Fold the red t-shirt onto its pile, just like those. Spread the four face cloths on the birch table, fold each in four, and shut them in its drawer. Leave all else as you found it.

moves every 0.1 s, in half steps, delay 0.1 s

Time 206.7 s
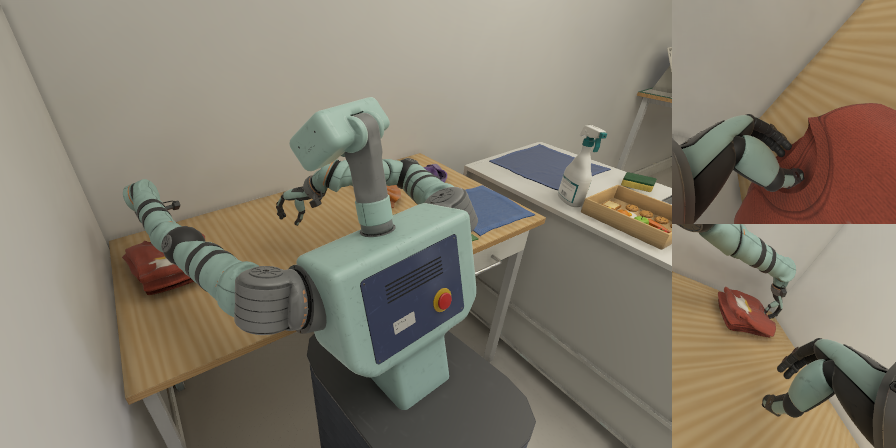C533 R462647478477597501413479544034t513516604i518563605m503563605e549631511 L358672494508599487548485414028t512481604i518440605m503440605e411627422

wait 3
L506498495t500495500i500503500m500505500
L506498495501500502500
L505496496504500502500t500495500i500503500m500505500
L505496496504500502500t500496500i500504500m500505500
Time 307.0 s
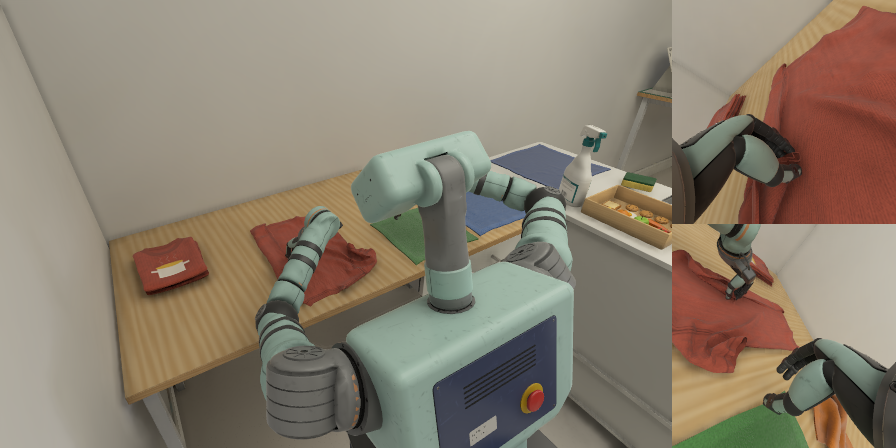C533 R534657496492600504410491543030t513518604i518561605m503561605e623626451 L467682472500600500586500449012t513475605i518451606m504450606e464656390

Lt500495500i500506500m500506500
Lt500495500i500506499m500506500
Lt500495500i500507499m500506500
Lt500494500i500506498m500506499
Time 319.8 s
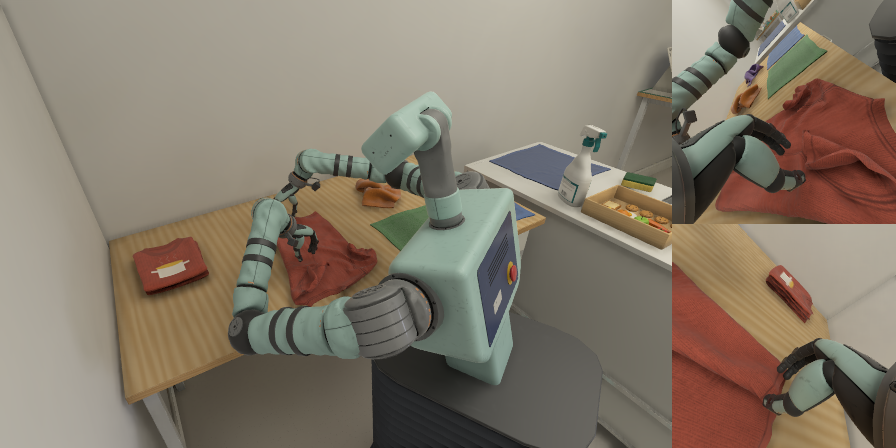C533 R451674525500600500404500470032t512517604i518562605m503562605e545637523 L473669465500600500434500425034t513484604i517437605m503437605e452655384

R502514496 L507514493500518500500
R501514497 L507516493500518500500
R502514499 L506518494500516500500e512516507
R502512499500498500500 L503522493500514500500
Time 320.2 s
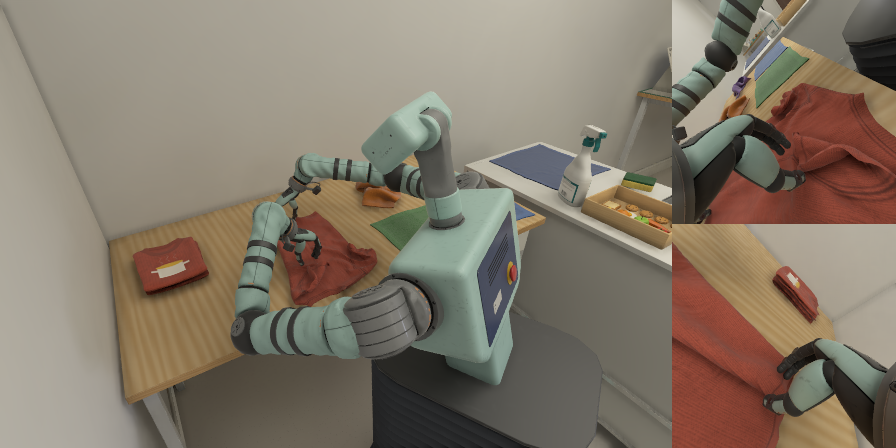C533 R451678525500600500406500467032t512517604i518562605m503562605e544639522 L474672464500600500424500435034t513484604i517437605m503437605e453656384

R502512496 L503526493500512500500
R502510496 L504528495500508500500
R501506497 L502522496500504500500
hold
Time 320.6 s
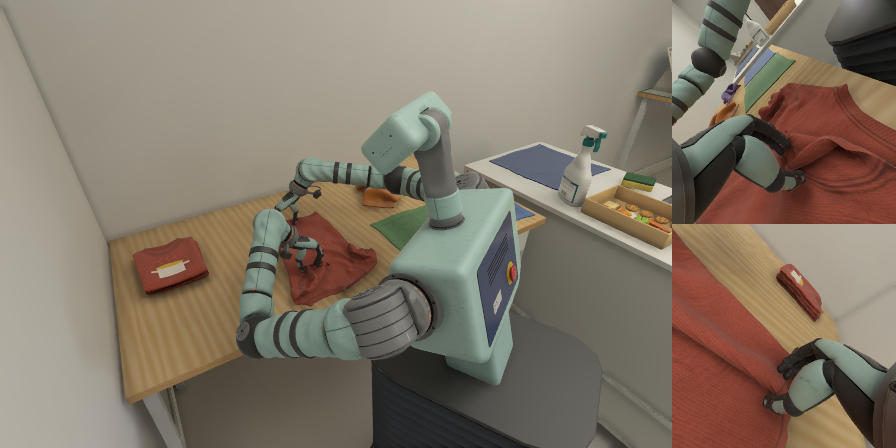C533 R451681525500600500406500466032t512517604i518562605m503562605e544641522 L475679463500600500418500443034t513484604i517437605m503437605e455660384

hold
Ri500500501
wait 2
Rt500502500i500498500m500499500 Lt500498500i500501500m500502500
Rt500505500i500494500m500495500 Lt500495500i500504500m500505500
R499498498i500494500 Lm500505500
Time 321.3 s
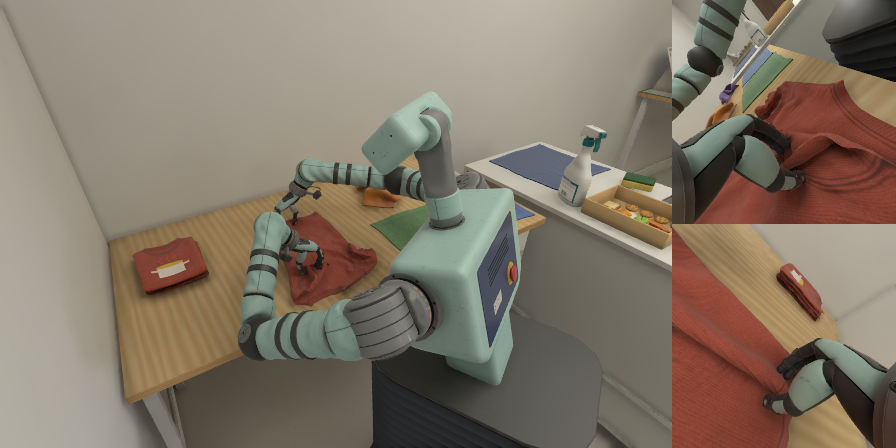C533 R451682525500600500406500466031t513517604i517561606m503562605e544641522 L475680463500600500418500443033t513483604i517437605m503438605e455661384

Rt500504500i500494500m500495500 Lt500496500i500504500m500505500
R501498497t500504500i500493499m500495500 Lt500496500i500504500m500505500
R500498496t500504500i500493499m500495500 Li500504500m500505500
Rt500504500i500494499m500495500 Lt500496500i500504500m500505500
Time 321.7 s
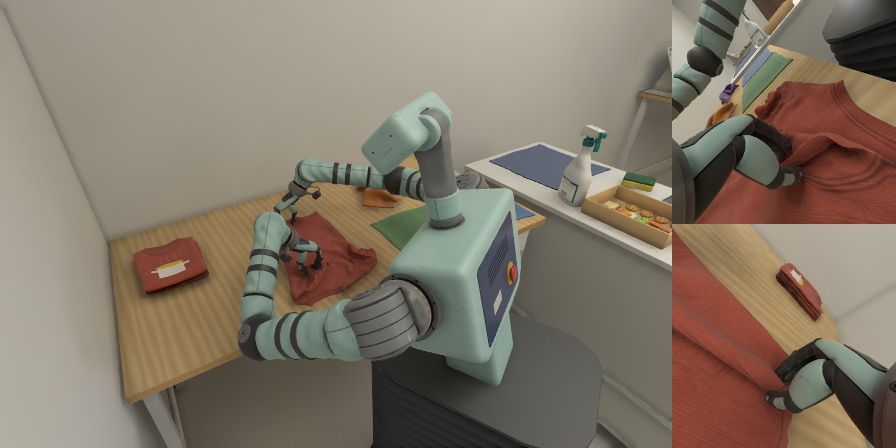C533 R451682525500600500406500466020t513522604i517555606m504556605e544641521 L475680463500600500418500443023t513478604i517442605m503444605e455661384

R501498497t500504500i500495500m500496500 Lt500496500i500504500m500505500
R501498497t500504500i500496500m500496500 Li500505500m500505500
R499498498t500505500i500495500m500496500 Lt499496500i500505500m500505500
R501498497t500505500i500494500m500496500 Lt499496500i500505500m500506500
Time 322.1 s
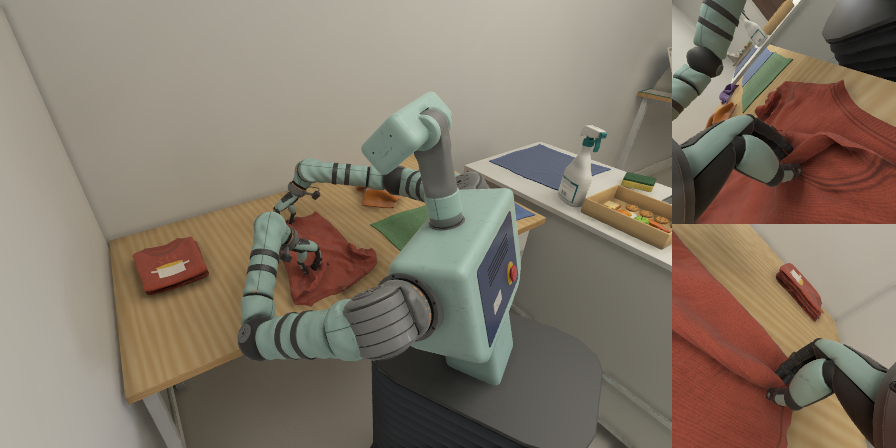C533 R450682525500600500406500466011t513526605i517549606m504550605e543641521 L475680463500600500418500443013t513474604i517447605m503450605e455661384

Rt500505500i500494500m500496500 Lt500496500i500505500m500506500
Rt500505500i500493499m500495500 Lt500496500i500505500m500506500
Rt500506500i500492498m500495500 Lt500496500i500505500m500506500
Rt500507499m500495500 Lt500496500i500505500m500506500
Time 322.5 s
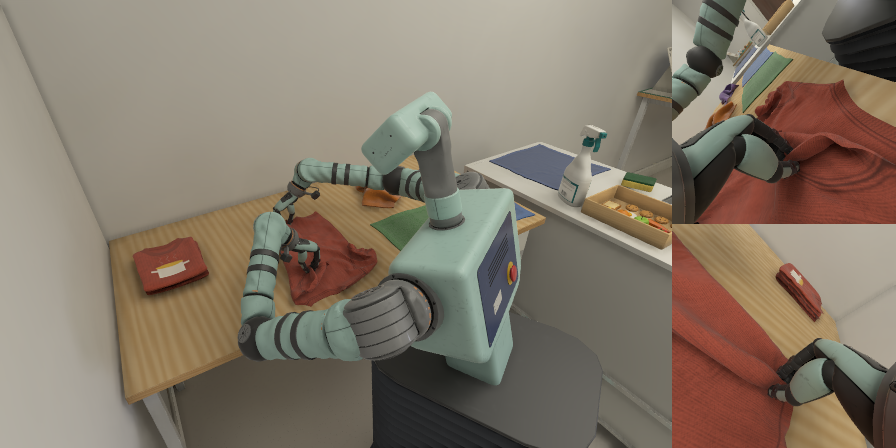C533 R450682525500600500406500466003t513530605i518545606m504546605e543641521 L475680463500600500418500443003t513470604i517453605m503456606e455661384

Rt500505499i500497499m500494500 Lt500495500i500506499m500505499
Rt500504498m500494499 Lt500493500i500507499
Rt501518494i498489496m500495497 Lt501491497m500505497
Rt503531487i497482491m501491494 L502498499t502477491i498515494m501509495
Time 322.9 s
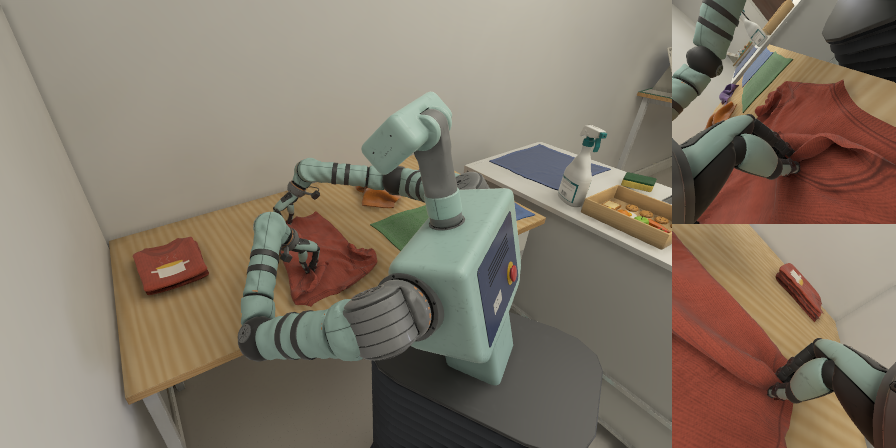C533 R450681525500600500406500466001t513529606i518542606m503542607e543641521 L475680463500600500418500443000t512470606i518456606m503459607e455661384

Rt505540479i497476486m501489492 L500498500t504464482i497523488m502513492
Lt505460478i496524486m503514491
Li494521488
R501498497
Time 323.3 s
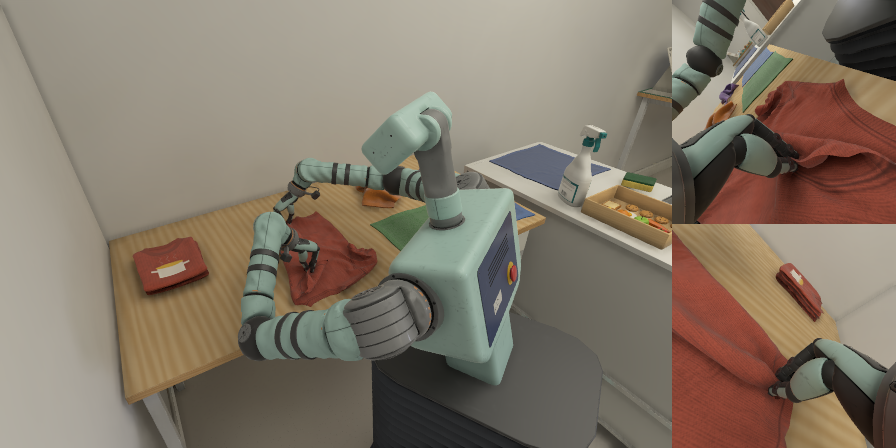C533 R450682525500600500406500466000t513531606i518542605m504543606e543641521 L475680463500600500418500443000t511467605i519460605m502460606e456661384

Li496522487
R501496497 L502494499
R498492497 L502488499500498500500
R497486495 L502484496500496500500
R495482496 L501480494500494500500
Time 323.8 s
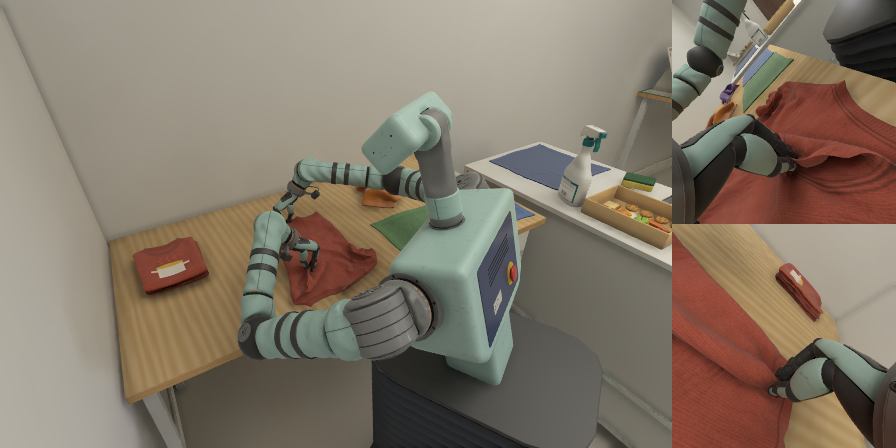C533 R450681525500600500406500466000t513531606i518542606m505543606e543641521 L475679463500600500418500443000t511467605i518461605m503459606e455661385

R495478496501502502500 L501476494500494500500
R494478494 L502474496501494502500
R494480494 L503476498501494502500
R495482496 L501480497500494500500
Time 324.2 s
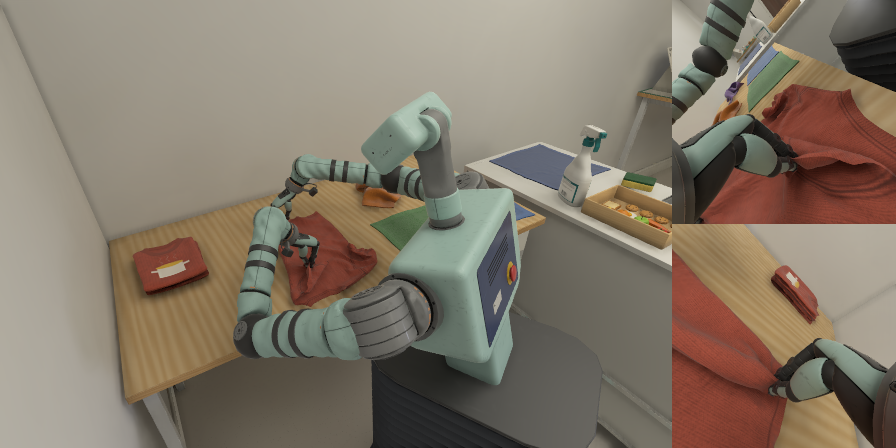C533 R448677524500600500406500467000t513531606i518542606m505543606e541639521 L475675463500600500421500439000t511467605i518461605m503459607e453658384

R498486497 L501484497
hold
R501494497
hold
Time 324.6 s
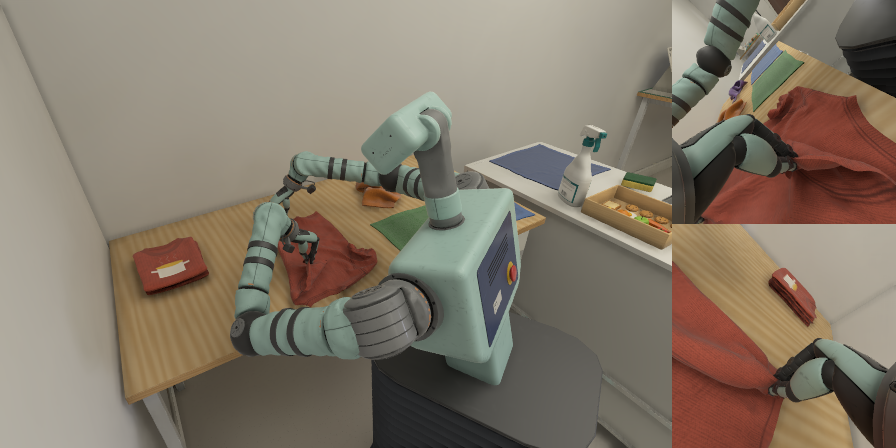C533 R447675524500600500406500467000t513531606i518542606m505543606e540638521 L475672463500600500422500437000t510466605i518461605m503459607e453657384

hold
hold
hold
hold
hold
L501496497
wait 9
R495492496 L500488496503498498500
R488486493499500503500 L496478493504498495500
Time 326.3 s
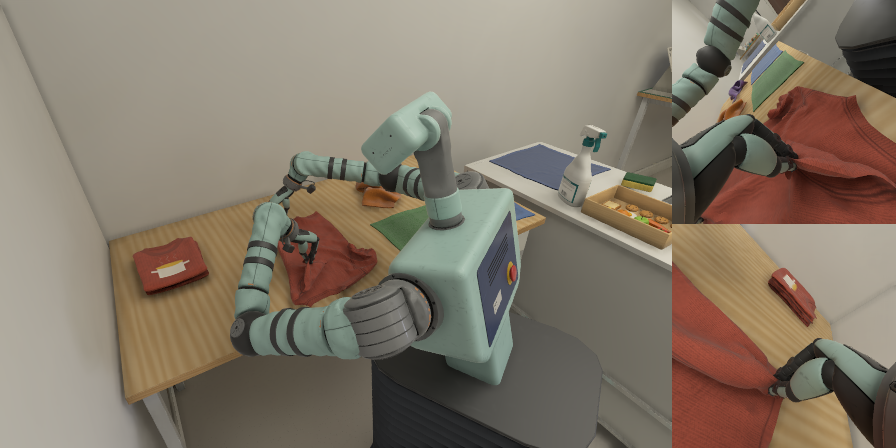C533 R447675524500600500406500467000t513531606i518542606m505543606e540638520 L475672463500600500422500437000t510466605i518461604m502459607e452656384

R484482489498500504500 L495472492504498495500
R479482490498500504500 L493468490504498495500
R477482491499500506500 L491464489504498495500e495492496
R476484489499500506500 L490464488504498495500
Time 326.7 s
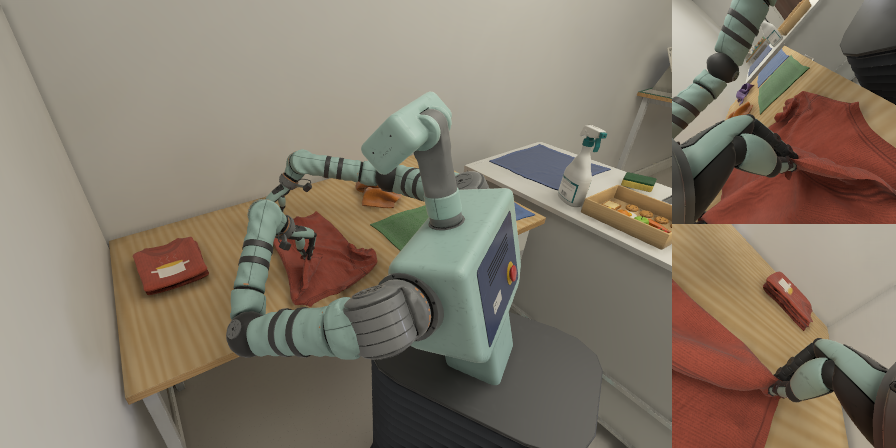C533 R443672522498600499406497467000t513531606i518542606m505543606e537637519 L474666461503600503424504436000t510466605i518461604m502459607e451655382

R475488487499500506500 L489464486504496495500
R472492487500500507500 L487462487504496495500
R474496489500500507500 L485464488504496495500
R474496489497500507500 L484466486504496495500
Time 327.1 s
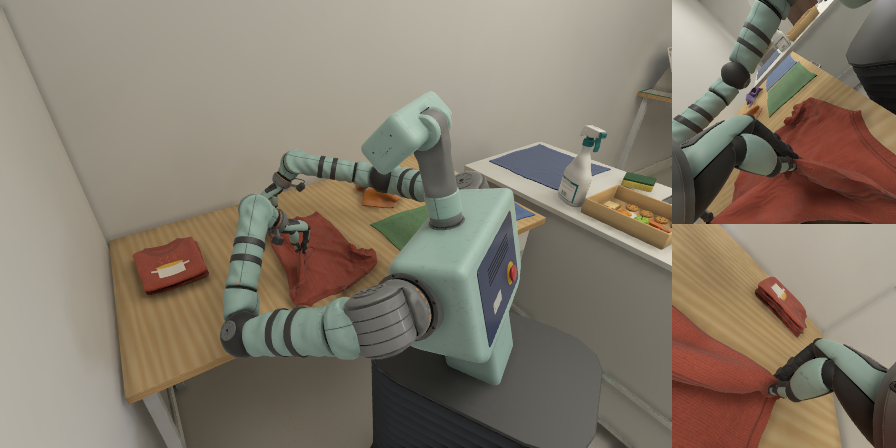C533 R437670520493600498406493467000t513531605i518542606m505543606e532636515 L471659459507600506425509434000t510466605i518461604m502459607e449652379

R476496489497500507500 L484470486502496496500
R478496488499500506500 L485472488503494498500
R482496490499500506500 L488474489
R486496493 L491480489502498499500
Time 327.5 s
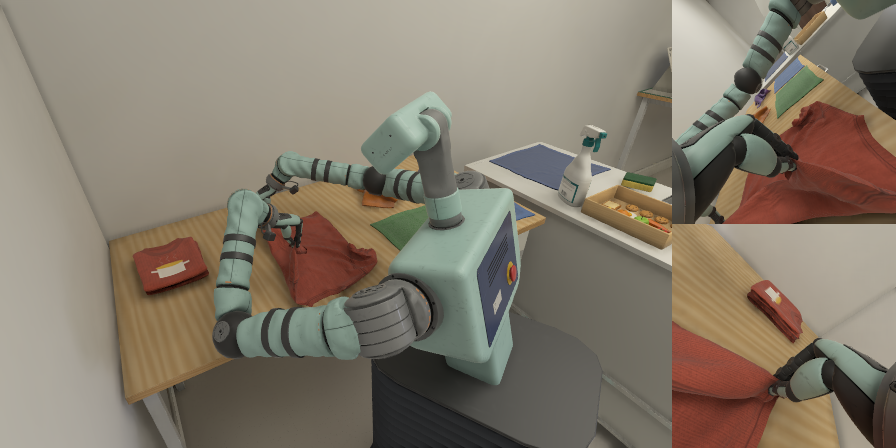C533 R430671518489599496406488467000t513531605i518542606m505543606e527635511 L467652457510599509428513431000t510466605i518461604m502459607e447649376

R494496494 L494488494
R501496497501500502500
L502496499
R505496497
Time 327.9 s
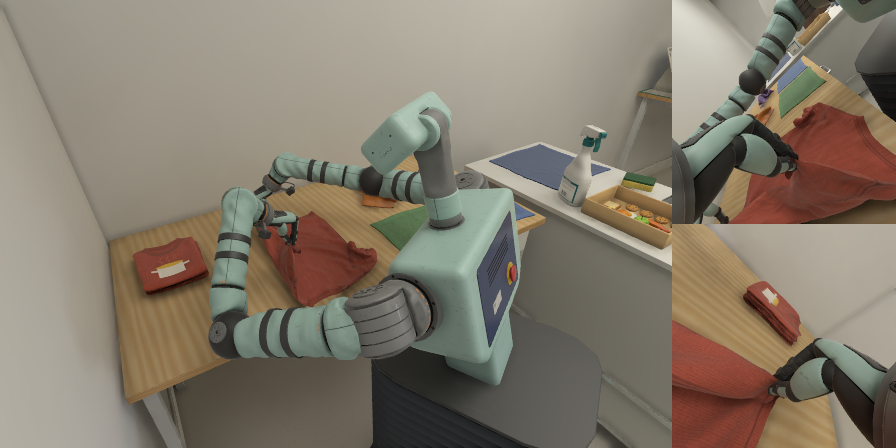C533 R428670518487599495407486467000t513531605i518542606m505543606e524634508 L465650455510599510429514431000t510466605i518461604m502459607e446648375

hold
hold
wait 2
R506496498
hold
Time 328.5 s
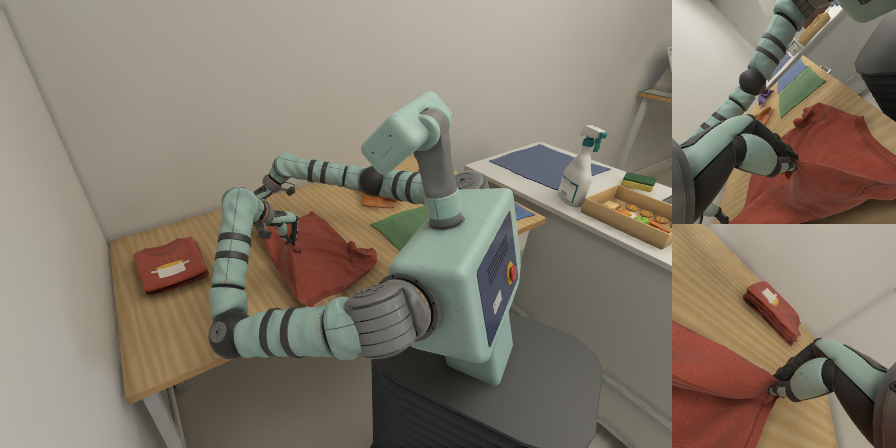C533 R428671518487599496407486467000t513531605i518542606m505543606e525635509 L465650455510599510429514431000t510466605i518461604m502459607e446647375

hold
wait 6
L504498500
R507498500499500498500 L509506503
R508502502501500497500 L517516508502502499500
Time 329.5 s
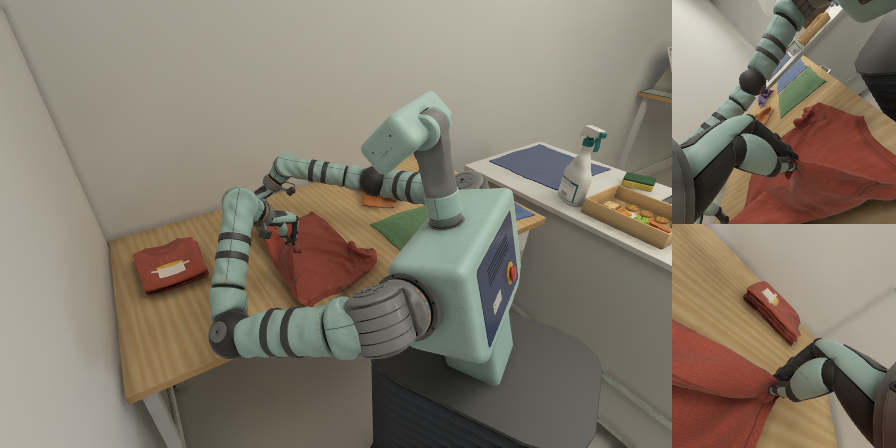C533 R428670518487599496407486467000t513531605i518542606m505543606e525635509 L466650455510599510429514431000t510466605i518462604m502459607e446648375

R508504502502500496500 L525522513
R511506502501502494500 L529528515501504497500e519532519
R511508502501502494500 L529532515502504496500
R512510504503500493500 L530536517503504498500
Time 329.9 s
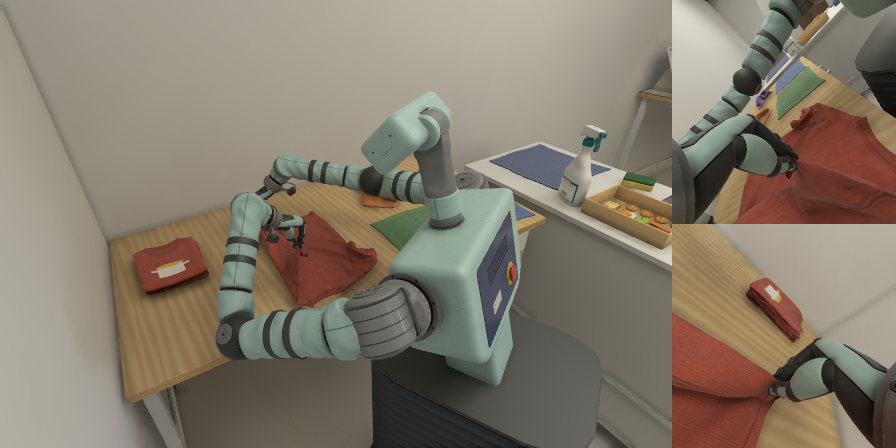C533 R429672519490599496406489467000t513531605i518542606m505543606e525635509 L470655458512599510428515432000t510466605i518462604m502459607e449653378

R511510502503500493500 L530538517503504498500
R510510501503500493500 L529540515503504498500
R510510501 L528540513505504497500
R509510499502500496500 L526540514506502494500
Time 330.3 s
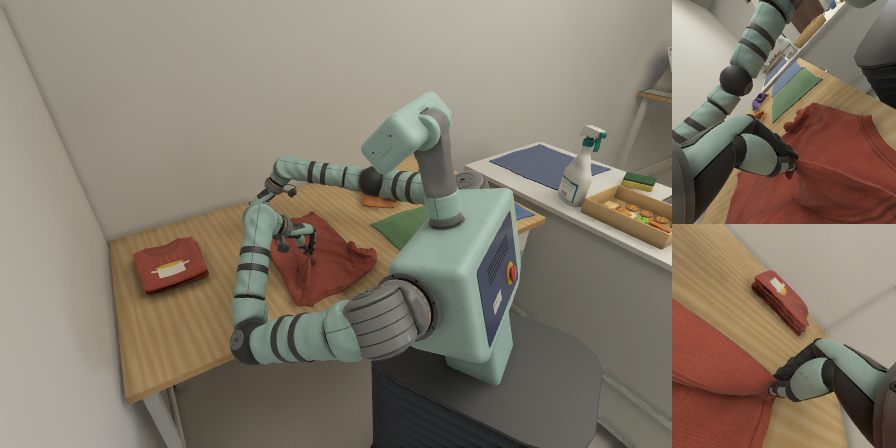C533 R431675520495600498406495467000t513531606i518542606m505543606e524635508 L476665462514598512426518435000t510466605i518462604m502459607e453660380

R507510500501500494500 L523538514504502495500
R507510500501500494500 L521536510504502495500
R507508500502500496500 L517530508504502495500e528532506
R506506498 L513524506505502497500
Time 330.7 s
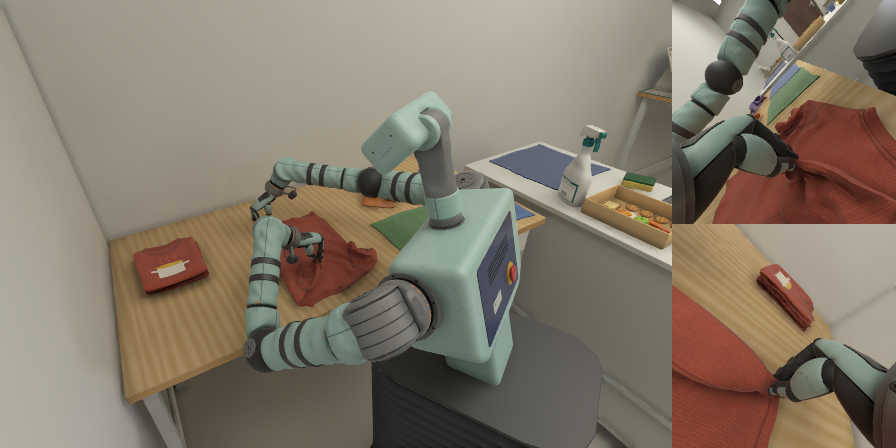C533 R432679521499600499406498467000t513531606i518542606m505543606e523635507 L482674466518597515426524437000t510466605i518462604m502459607e459668381

R505500497502500499500 L508512502
hold
hold
hold
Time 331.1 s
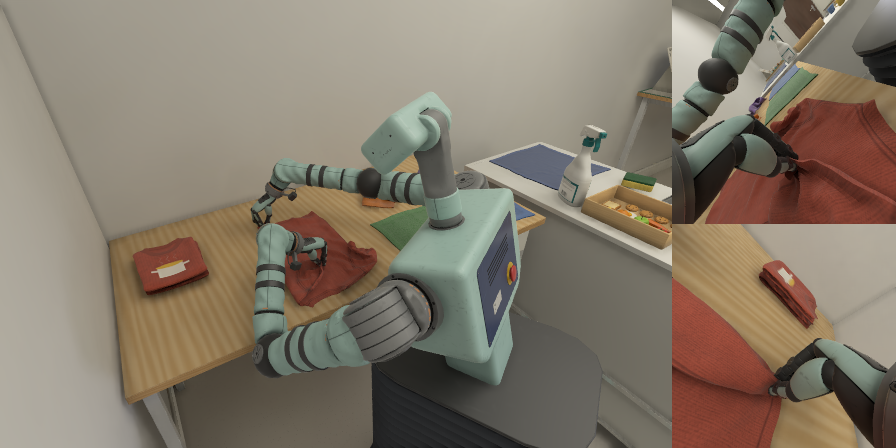C533 R432680521500600500406500467000t513531606i518542606m505543606e522635506 L483677467520597517426526438000t510466605i518462604m502459607e462671382

hold
R501498494 L498498497498500501500
R500498493 L494500494497500502500
R498498494499500503500 L491502494497500502500
R497498492 L491502494496500505500
